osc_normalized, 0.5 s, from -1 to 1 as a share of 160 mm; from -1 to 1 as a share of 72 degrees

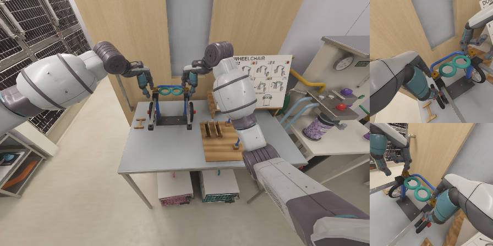R 744 -48 1129, -5 19 -98, 90 42 3, 29, tips 21 24 153, 21 94 155, 9 54 93. L 741 149 1134, 1 -20 -98, -99 17 -4, 27, tips 21 -24 153, 22 -89 155, 8 -54 93. Head -3 47. Camera 122 -3 1537, 68 -4 -73, -5 -100 0

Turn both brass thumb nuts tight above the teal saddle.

[0.081, -0.095, 0.002, 0.000, 0.000, -0.003, 0.56, 0.000, 0.000, 0.000, 0.000, -0.020, -0.005, 0.000, 0.000, 0.000, 0.099, -0.002, 0.001, 0.000, 0.000, -0.001, 0.52, 0.000, 0.000, 0.000, 0.004, -0.006, -0.001, 0.000, 0.000, 0.000, 0.000, 0.000]
